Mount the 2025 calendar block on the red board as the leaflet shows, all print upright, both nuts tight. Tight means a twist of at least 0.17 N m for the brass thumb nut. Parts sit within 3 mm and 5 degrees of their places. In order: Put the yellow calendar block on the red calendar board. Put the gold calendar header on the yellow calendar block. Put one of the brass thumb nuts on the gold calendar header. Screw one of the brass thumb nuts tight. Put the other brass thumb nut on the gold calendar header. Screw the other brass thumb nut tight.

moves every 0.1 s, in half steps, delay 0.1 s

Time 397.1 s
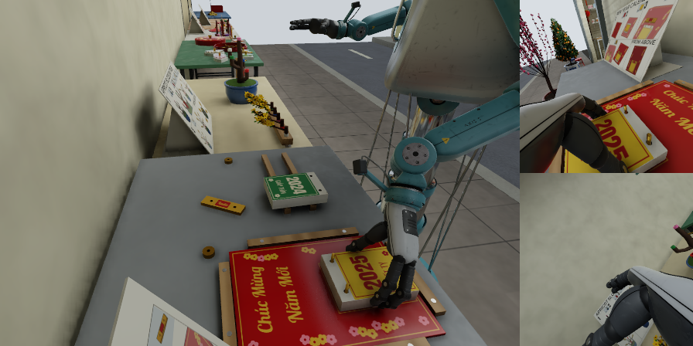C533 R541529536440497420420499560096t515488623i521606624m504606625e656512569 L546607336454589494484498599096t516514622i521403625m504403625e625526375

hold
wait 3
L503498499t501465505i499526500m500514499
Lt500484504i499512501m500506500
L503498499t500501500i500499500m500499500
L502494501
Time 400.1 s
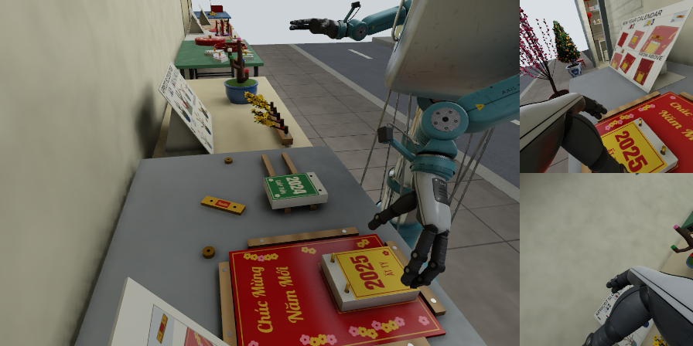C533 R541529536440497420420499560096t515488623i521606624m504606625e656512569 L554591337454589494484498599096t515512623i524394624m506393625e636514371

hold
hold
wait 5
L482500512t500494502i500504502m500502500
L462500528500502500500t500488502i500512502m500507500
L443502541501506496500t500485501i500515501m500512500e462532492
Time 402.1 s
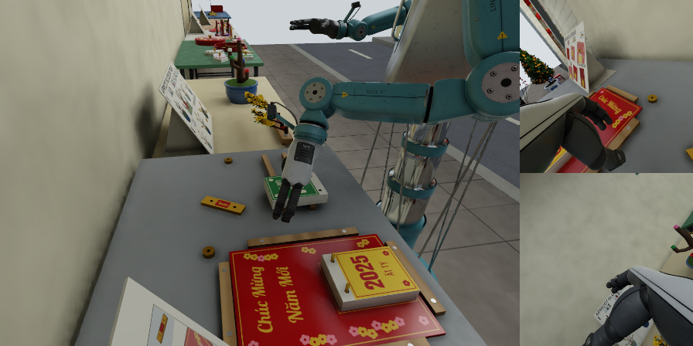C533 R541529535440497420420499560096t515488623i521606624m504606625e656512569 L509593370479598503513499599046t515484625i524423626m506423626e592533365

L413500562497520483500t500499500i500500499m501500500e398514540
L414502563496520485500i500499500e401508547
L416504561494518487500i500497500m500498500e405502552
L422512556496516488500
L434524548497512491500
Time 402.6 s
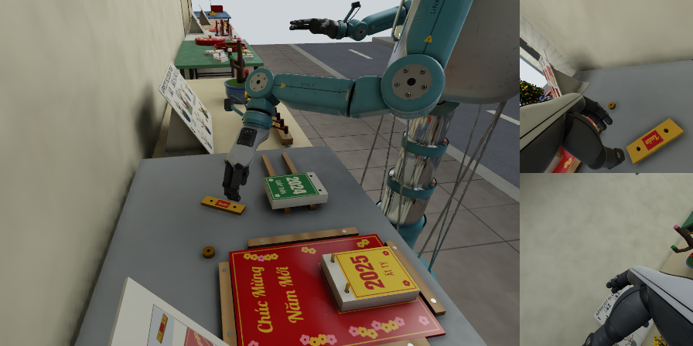C533 R541529535440497420420499560096t515488623i521606624m504606625e656512569 L486594386495600501530500595044t515482625i524424625m506424625e564536376

L456538533497510493500
L475546519499508494500
L490544508
L498536503
L502520501
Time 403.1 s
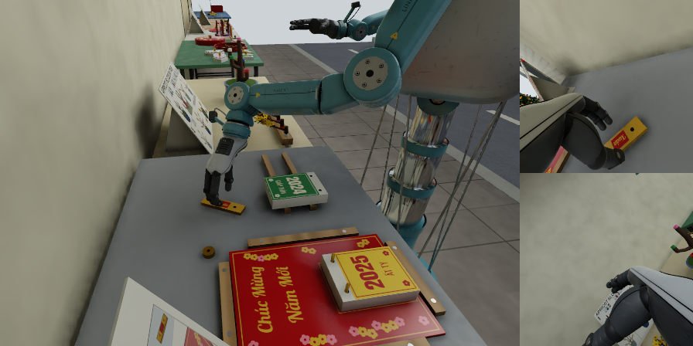C533 R541529535440497420420499560096t515488623i521606624m504606625e656512569 L477605392501600500537500593044t515483625i524423625m506424625e552536388

hold
hold
hold
L498502499
L498506499500502500500
L498508499
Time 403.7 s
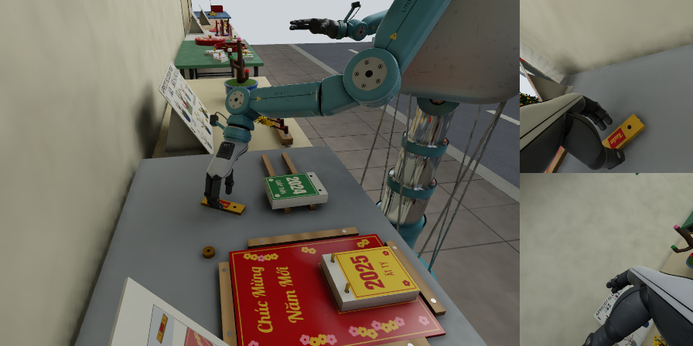C533 R541529536440497420420499560096t515488623i521606624m504606625e656512569 L477606392500600500537500593044t515483625i524423625m506424625e552536389

L498510499
L500512500
L500512500
L500512500
L499510502
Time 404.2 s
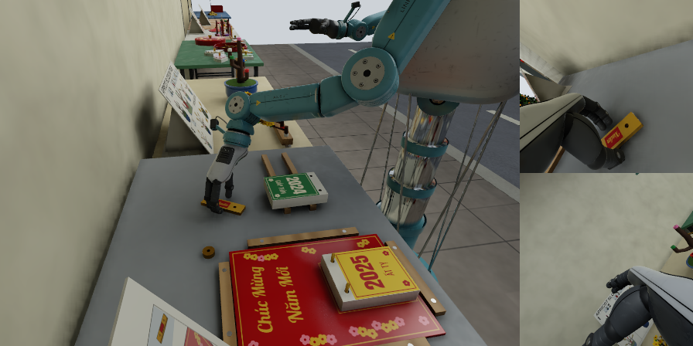C533 R541529536440497420420499560096t515488623i521606624m504606625e656512569 L477609392500600500537500593044t515483625i524423625m506424625e551536390

L502508501
L500504500
L500500500
Lt500501500
hold
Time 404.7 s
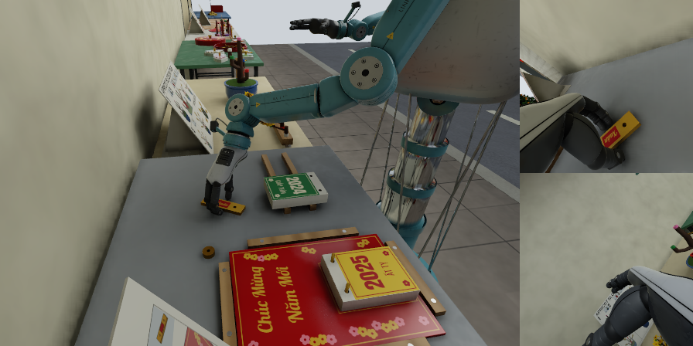C533 R541529536440497420420499560096t515488623i521606624m504606625e656512569 L477610392500600500537500593044t515483625i524423625m506424625e551536391

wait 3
Lt500494500i500505500m500505500
Lt500488500i500511500m500511500
Lt500488500i500512500m500512500
Lt500498500i500502500m500501500
Lt500496498i500501499m500501499
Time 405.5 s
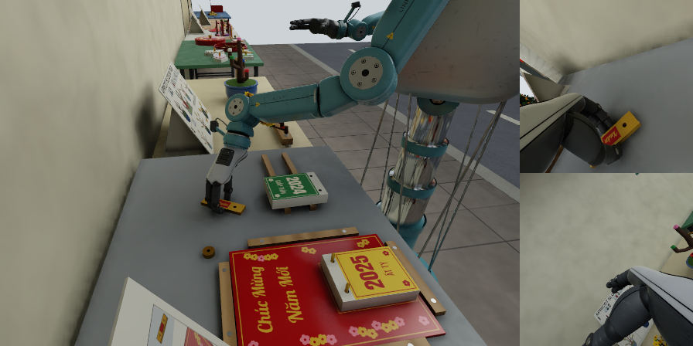C533 R541529536440497420420499560096t515488623i521606624m504606625e656512569 L477610392500600500537500593028t515475625i524432626m506432625e551536391

Lt501491498i499502499m500502499
Lt501489498i499505499m500505499
Lt501491498
Lt501490498i500506499m500506498
hold
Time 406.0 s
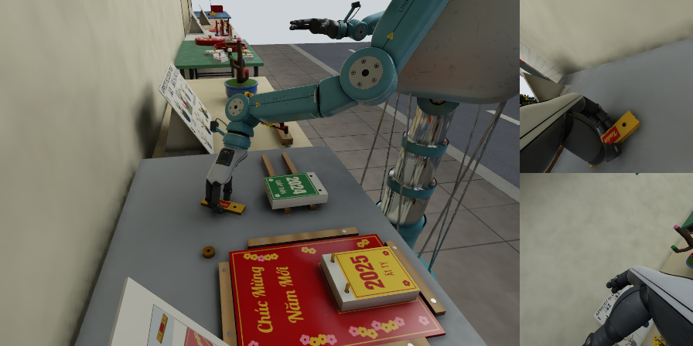C533 R541529536440497420420499560096t515488623i521606624m504606625e656512569 L477610392500600500537500593026t515473624i523432625m506432625e551536391

hold
L500484500i499506499
L501468498500498500500
L502454497500494500500
L505448496500488500500
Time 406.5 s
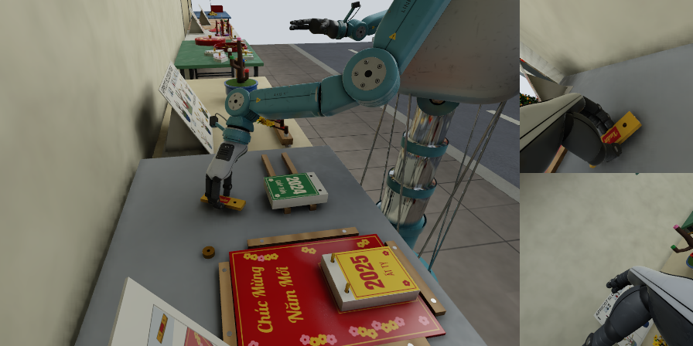C533 R541529536440497420420499560096t515488623i521606624m504606625e656512569 L477606392500600500536500593026t515473624i524433625m506433625e552536389

L516446484500476500500
L529450471500464500500
L547464455498452499500
L561480442498442499500
L567492436498432499500
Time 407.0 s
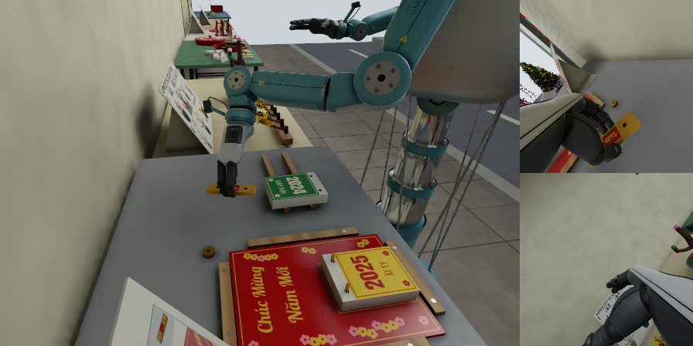C533 R541529536440497420420499560096t515488623i521606624m504606625e656512569 L485593384500600500505500600026t515473624i524433625m506433625e555536386

L568498435499428497500
L568502435499426497500e516504494
L567502436500426500500e513506502
L564500437500426500500e510516546
L564500437498426499500e498518575
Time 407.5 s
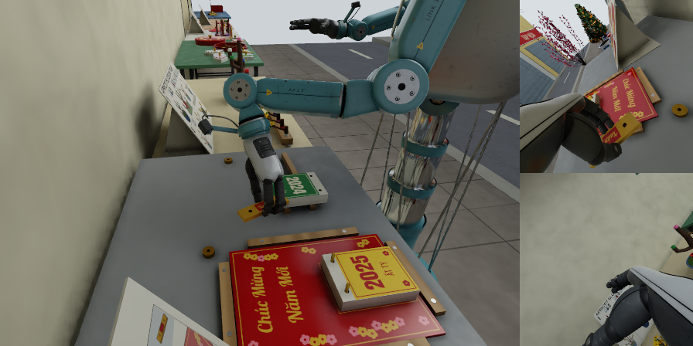C533 R541529535440497420420499560096t515488623i521606624m504606625e656512569 L503593367499600500442499581026t515473624i524433625m506433625e561539385

L567502439498426496500e482508570
L568504437498426496500e472496546
L569504436499428497500e469490520
L569502436498432499500e469486499
L564500440498440499500e475486483
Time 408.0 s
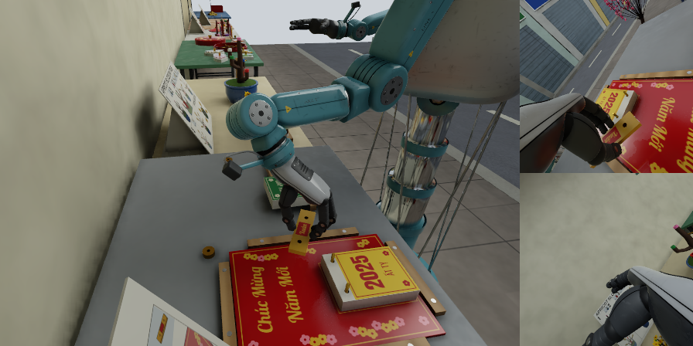C533 R541529535440497420420499560096t515488623i521606624m504606625e656512569 L522593350500600501403500526026t515473624i524433625m506433625e556540398

L557500447498450499500e481488475
L548502453498462499500e483490474
L538502461498472499500e486490478
L529506471499482497500e489492483
L521508480498492499500e493494488
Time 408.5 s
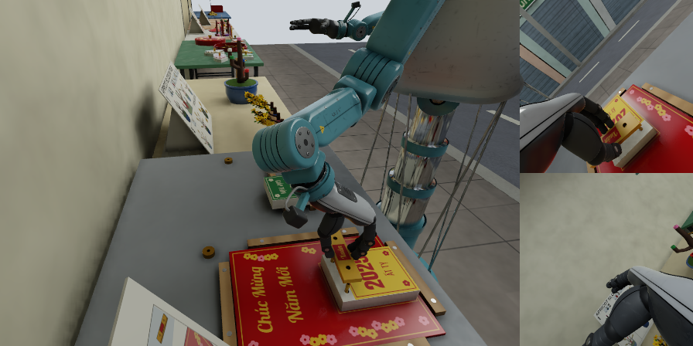C533 R541529535440497420420499560096t515488623i521606624m504606625e656512569 L535593337500600500401500487026t515473624i524433625m506433625e552537393

L509506489500498500500e498498496
hold
hold
L499500502
hold
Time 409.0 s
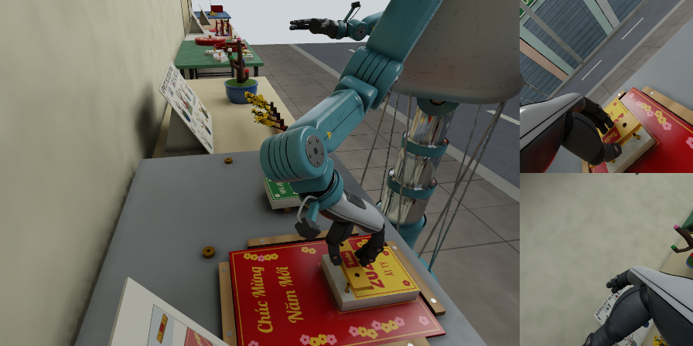C533 R541529536440497420420499560096t515488623i521606624m504606625e656512569 L537594335501600501401501485026t515473624i524433625m506433625e551536391

hold
L498500499498500499500
L496500499
L491502499497500501500e487492506
L491502499e483490508
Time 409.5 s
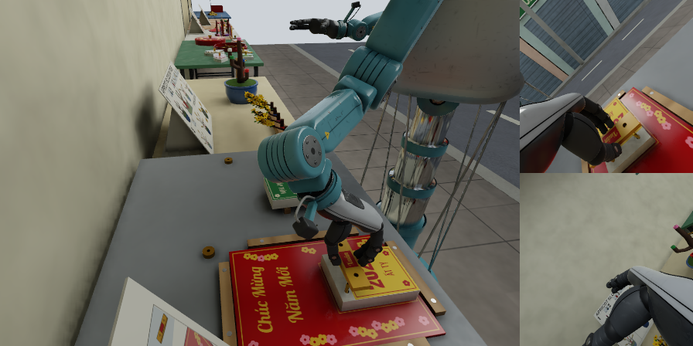C533 R541529536440497420420499560096t515488623i521606624m504606625e656512569 L537594335501600500401501485026t515473624i524433625m506433625e550536391

L491502499497500501500e485492504
L491502499e488494504
L494504498497500501500e488494504
L496506499e489496505
L497508501498500499500e493496503
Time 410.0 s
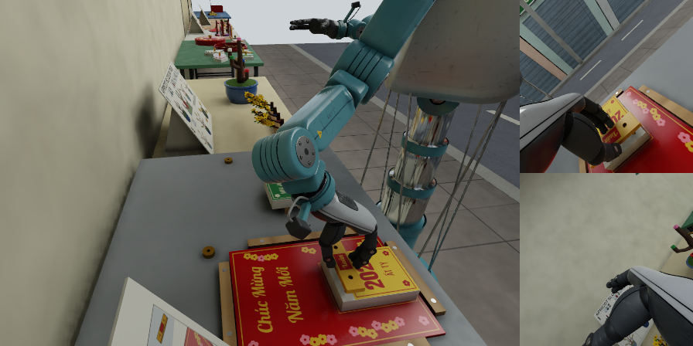C533 R541529536440497420420499560096t515488623i521606624m504606625e656512569 L534595334500600497401500485026t515473624i524433625m506433625e547534392

L500510500498500499500
L500510500
L500510500
L500510500
L500510500
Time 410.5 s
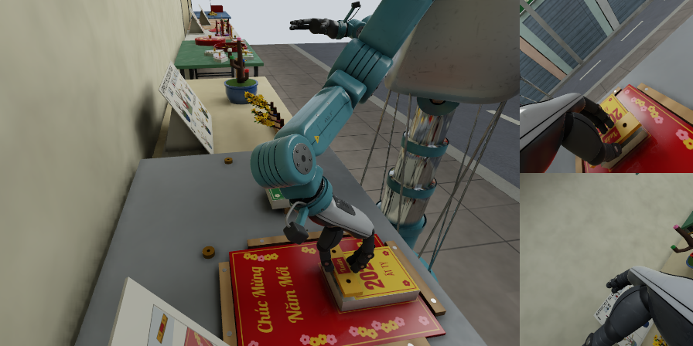C533 R541529536440497420420499560096t515488623i521606624m504606625e656512569 L534598335501600497401500485026t515473624i524433625m506433625e546533392

L500510500
L500510500
L500510500
L500510500
L500510500
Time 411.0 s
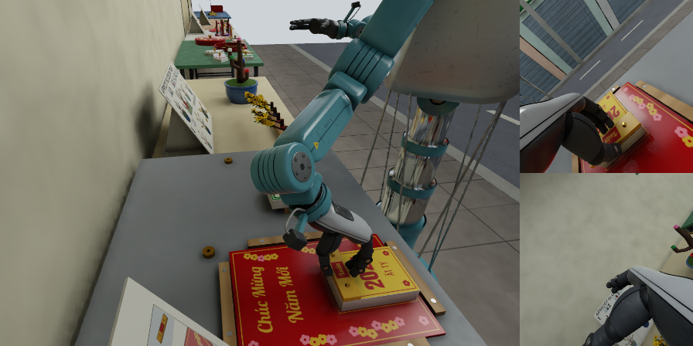C533 R541529536440497420420499560096t515488623i521606624m504606625e656512569 L534601335501600497401500485026t515473624i524433625m506433625e546533391

L500510500
L500508500
hold
L500500500
hold
hold
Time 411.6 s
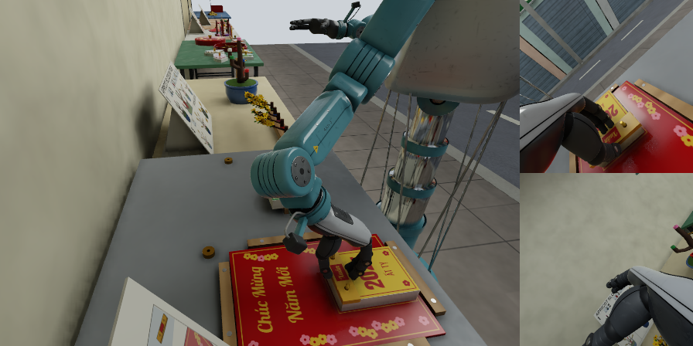C533 R541529536440497420420499560096t515488623i521606624m504606625e656512569 L534602334501600497401500485026t515473624i524433625m506433625e546533390

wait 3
Lt500495499i500503499m500502499
Lt500501500i500501500m500501500
Li500499500m500499500
Lt500501500i500498500m500498500
Lt500502500i500497500m500497500
Lt500503500i500497500m500497500
Lt500504500i500496500m500495500
Li500496500
Li500498500
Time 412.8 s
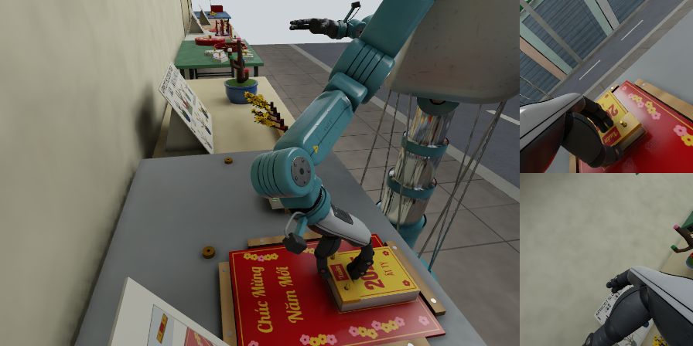C533 R541529536440497420420499560096t515488623i521606624m504606625e656512569 L534602335501600497401500485036t515478624i524428625m507428625e546533391

Lm500499500
L500490500
L497472501m500501500
L488464504500508500500
L473468508500520500500
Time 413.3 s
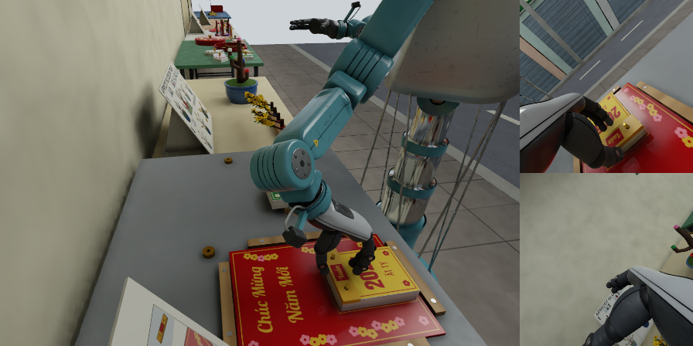C533 R541529535440497420420499560096t515488623i521606624m504606625e656512569 L534598335501600497401500486038t515479624i524427625m507427625e546533392

L457478514500532500500
L443486520500542500500
L432492522500552500500
L426496525503564499500m500500501
L425498526503570499500
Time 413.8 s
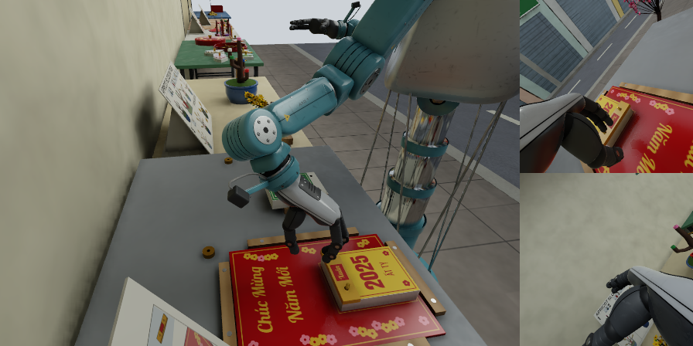C533 R541529536440497420420499560096t515488623i521606624m504606625e656512569 L519594339500600497403501524038t515479624i524427625m507427625e544533398

L425500526502572501500
L426500525502572501500
L428502524502574501500
L427502523500574500500
L427500523500572500500
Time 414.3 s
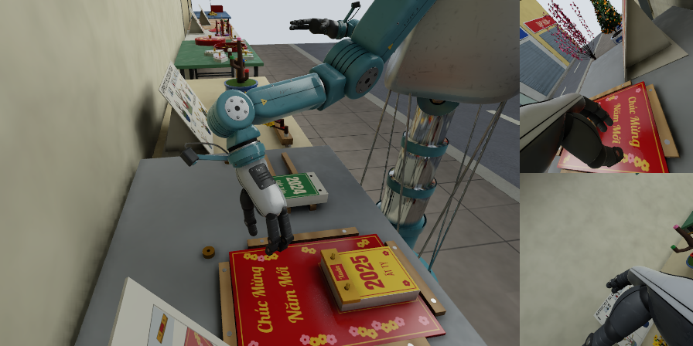C533 R541529536440497420420499560096t515488623i521606624m504606625e656512569 L499594346499600499440500580038t515479624i524427625m507427626e546535404

L427502523502572501500
L424504524502572501500
L427512523500566500500
L436522520500556500500
L454532515502544501500
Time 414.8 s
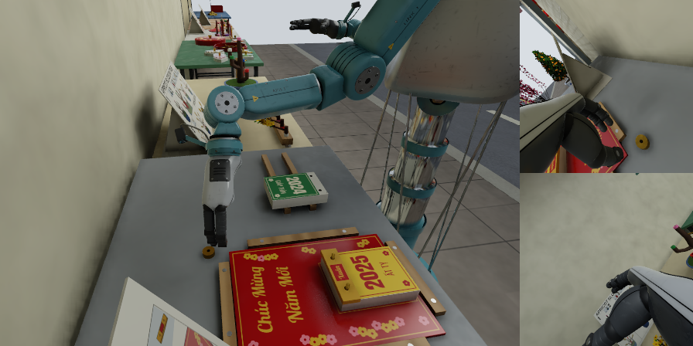C533 R541529536440497420420499560096t515488623i521606624m504606625e656512569 L479595353501600499500501600038t515479624i524427625m507427626e547536404

L473540508502534501500
L487542501501522503500
L496538499501510503500
L500526500
hold
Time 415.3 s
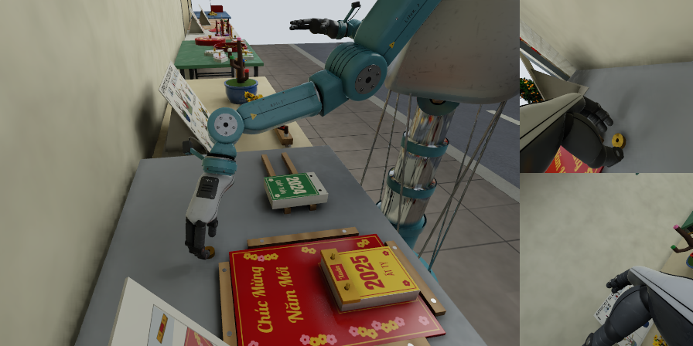C533 R541529536440497420420499560096t515488623i521606624m504606625e656512569 L474605354500600500523500597038t515479624i524427625m507427626e546535400

hold
L501500498
hold
L501504498
L501508498
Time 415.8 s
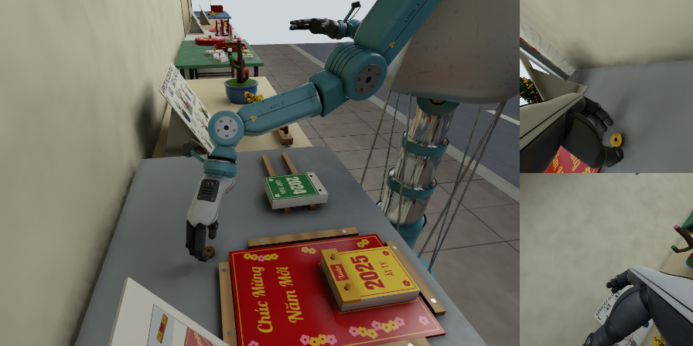C533 R541529536440497420420499560096t515488623i521606624m504606625e656512569 L474606354500600500523500597038t515479624i524427625m507427626e546535400

L501510498
L500510500
L500510500
L500510500
L500512500
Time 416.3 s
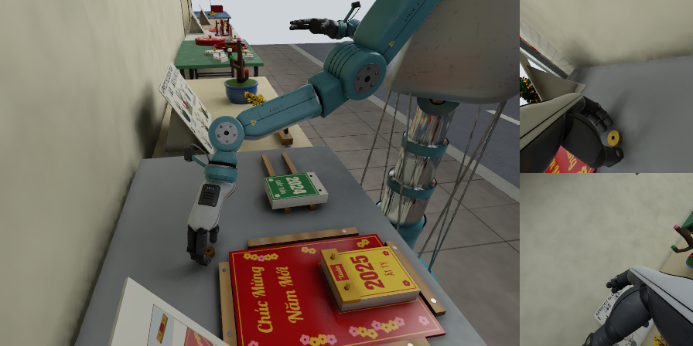C533 R541529536440497420420499560096t515488623i521606624m504606625e656512569 L474609354500600500523500597038t515479624i524427625m507427626e545534399

L500512500
L500508500
L500500500m500499500
hold
hold
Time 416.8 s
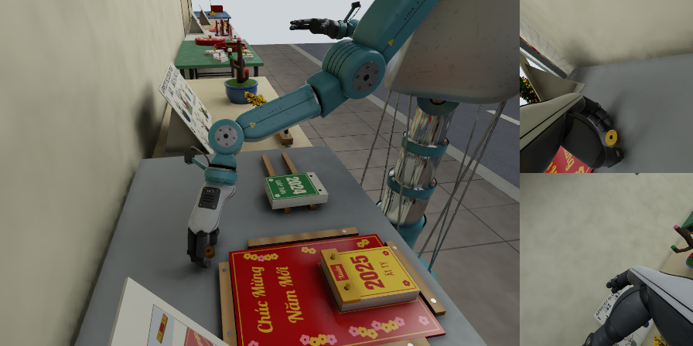C533 R541529536440497420420499560096t515488623i521606624m504606625e656512569 L474610354500600500523500597038t515480624i524427625m506427626e544533398

L502500501
hold
hold
Lt500496500i500504500m500504500
Lt500491500i500509500m500509500
Lt500488500i500512500m500512500
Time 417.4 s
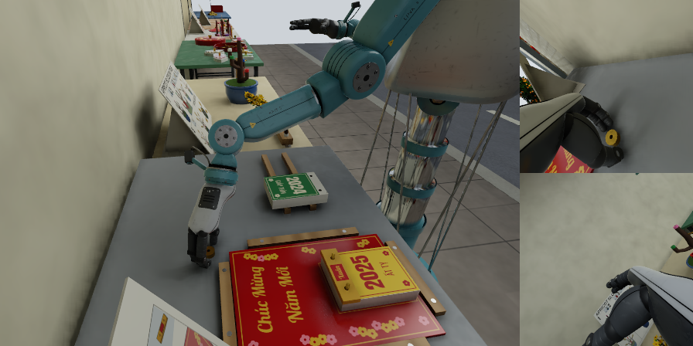C533 R541529536440497420420499560096t515488623i521606624m504606625e656512569 L474610354500600500522500597037t515479624i524427626m506428625e545534399

Lt500498500i500501500m500501500
Lt501493499i499504499m500503499
Lt501489497i499505499m500505498
Lt501486496i499508498m500508497
hold
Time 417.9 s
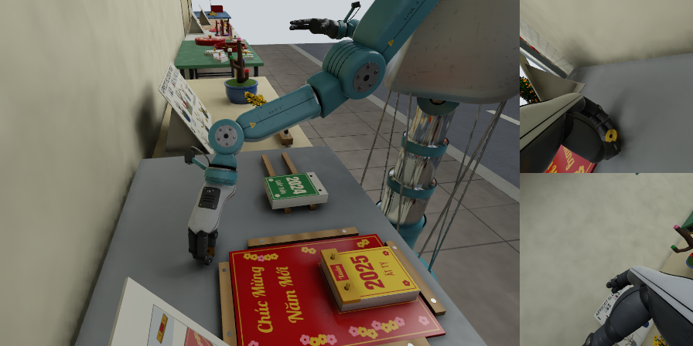C533 R541529536440497420420499560096t515488623i521606624m504606625e656512569 L474610354500600500522500597019t515469624i523436625m507436625e545534399

Lt501490497m499506498
Lt500492498i500504499m499505499
hold
L500496500
L500482500i499504499
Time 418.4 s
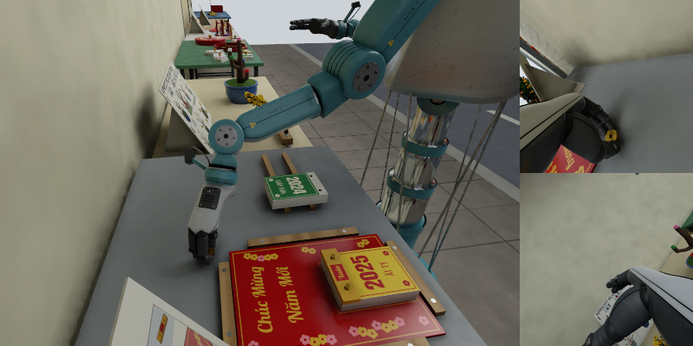C533 R541529536440497420420499560096t515488623i521606624m504606625e656512569 L474610354500600500523500597017t515469624i524437625m506437625e545534399

L500466500500498500500
L503456499500490500500
L508452498500478500500
L520450492500464500500
L534452485500452500500
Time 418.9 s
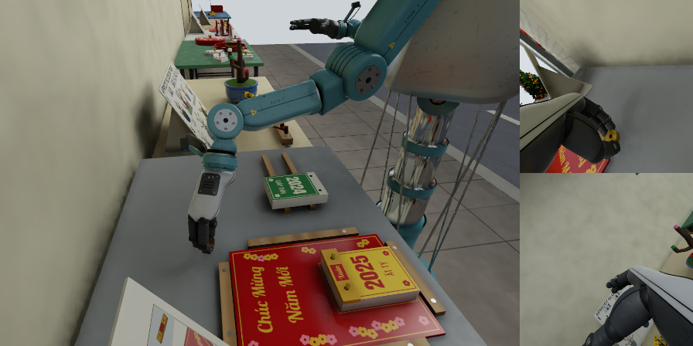C533 R541529536440497420420499560096t515488623i521606624m504606625e656512569 L475601354500600500515500599017t515469624i524437625m506437626e546535402

L555466479501440498500t501490497m500506497
L568480474499430497500t501489497i499505498
L572492471499424497500t501488496i499506498m500507497
L571498470498422499500t501488497m500506498
L571500470500422500500
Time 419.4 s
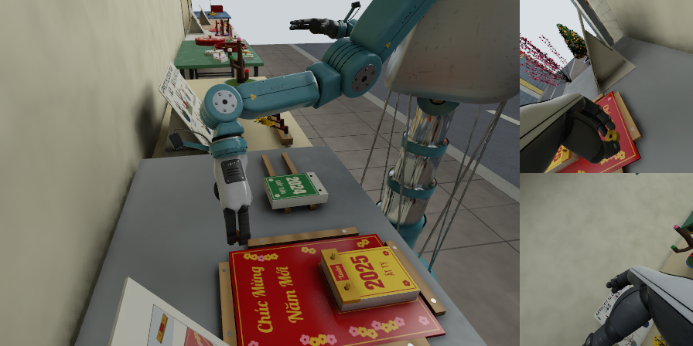C533 R541529536440497420420499560096t515488623i521606624m504606625e656512569 L490593348500600500459500591017t515469624i524438625m506437625e544534404

L571500470501422498500
L571500470499422497500
L571500473499422497500
L572500471501420498500
L573500470500422500500
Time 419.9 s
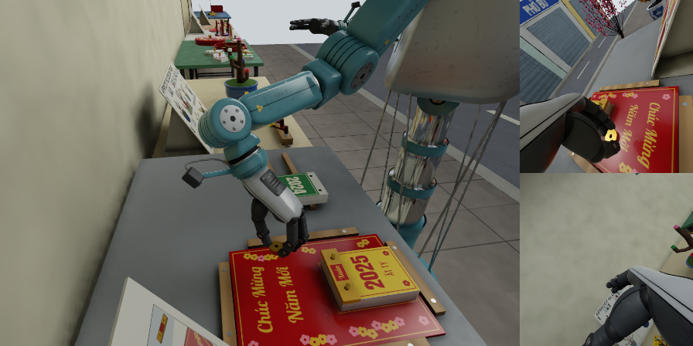C533 R541529536440497420420499560096t515488623i521606624m504606625e656512569 L509593341500600500409500541017t515469624i524438625m506437625e540530397

L573500470498428499500
L572500471499436497500
L564500476501448498500
L553502478500460500500e506496473
L538506482500474500500e499494483
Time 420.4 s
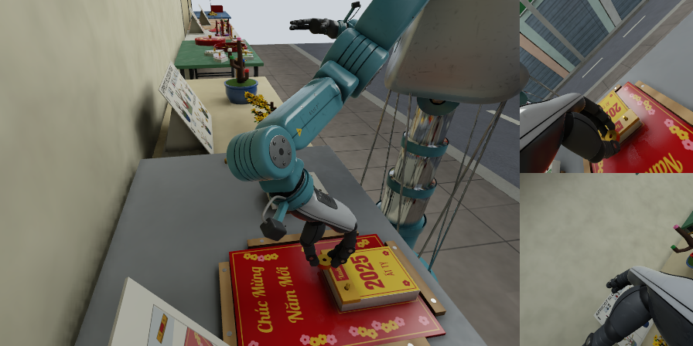C533 R541529536440497420420499560096t515488623i521606624m504606625e656512569 L528593333500600500402500479017t515469624i524438625m506437625e541529387

L527508489501486498500t501489497i499505499e498496489
L513506494t501491497i499504499m500505498e501498496
Lt501492498
Li499504499
hold
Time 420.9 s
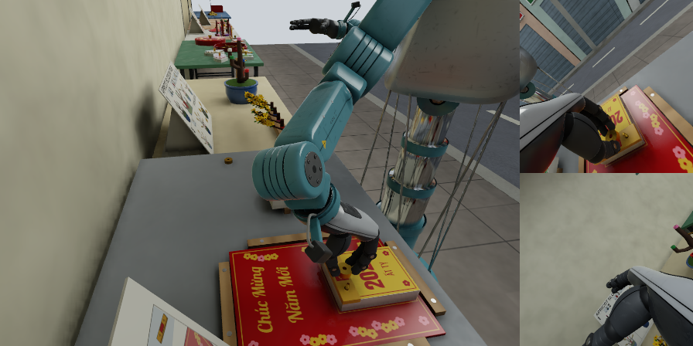C533 R541529536440497420420499560096t515488623i521606624m504606625e656512569 L534595331500600500406500466017t515469624i524438625m506437625e541528384

hold
L502500497
L503500492
L503500488
L505502489
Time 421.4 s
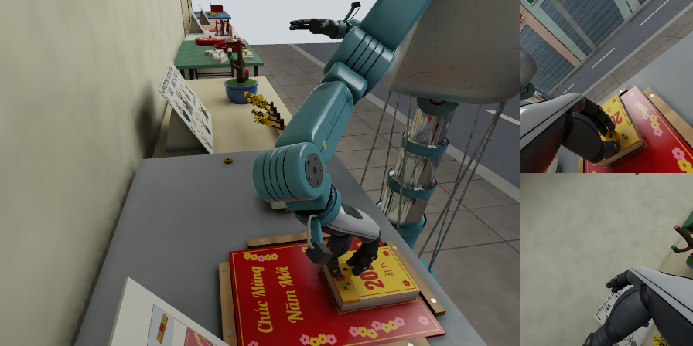C533 R541529536440497420420499560096t515488623i521606624m504606625e656512569 L534595330500600500406500466018t515470624i523438625m506437625e541528383

L504502491
L503502492
L503504492
L502508494
L499508497
